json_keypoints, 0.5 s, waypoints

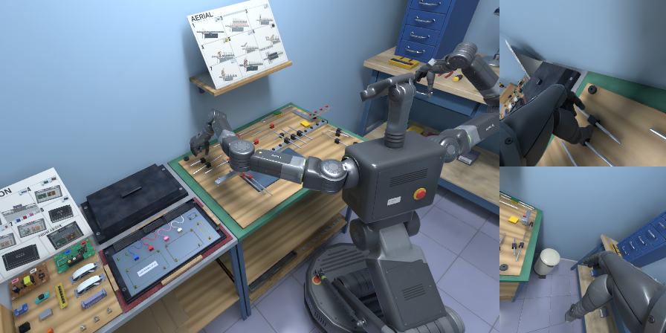R 359 -357 1126, 10 -1 -99, 99 -10 10, 96, tips 15 -12 123, 21 106 124, 4 106 125, -13 107 122, -28 104 102. L 580 630 867, 0 0 -100, -12 -99 0, 22, tips 15 -21 124, 15 -73 126, 6 -43 74, -10 -40 66, -21 -39 59. Base. Camera -572 654 1739, 73 -17 -66, -28 -96 -6
{"right": {"points": [346.7, -355.5, 1244.9, 301.9, -351.1, 1119.5, 416.7, -362.3, 1131.7], "thumb": [15.0, -12.1, 123.1], "index": [21.1, 105.7, 124.2], "middle": [4.0, 106.4, 125.3], "ring": [-12.5, 106.7, 121.6], "little": [-28.2, 104.4, 102.2]}, "left": {"points": [580.1, 630.5, 987.0, 577.2, 609.6, 867.1, 582.3, 651.3, 867.0], "thumb": [14.9, -21.0, 124.5], "index": [15.2, -72.8, 125.7], "middle": [6.1, -43.3, 74.2], "ring": [-9.9, -40.2, 65.7], "little": [-21.2, -38.7, 59.2]}, "base": [0.0, 0.0, 0.000]}

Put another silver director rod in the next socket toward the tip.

{"right": {"points": [347.1, -355.8, 1244.7, 302.1, -351.2, 1119.3, 417.0, -362.4, 1131.4], "thumb": [14.9, -12.0, 123.1], "index": [21.1, 105.6, 124.3], "ring": [-12.6, 106.7, 121.6], "little": [-28.2, 104.3, 102.2]}, "left": {"points": [578.2, 628.5, 963.5, 576.2, 607.4, 843.5, 581.0, 648.9, 843.5], "thumb": [14.4, -21.5, 124.4], "index": [15.1, -72.9, 125.6], "middle": [6.2, -43.1, 73.6], "ring": [-10.0, -40.6, 65.8], "little": [-20.9, -38.6, 59.1]}}
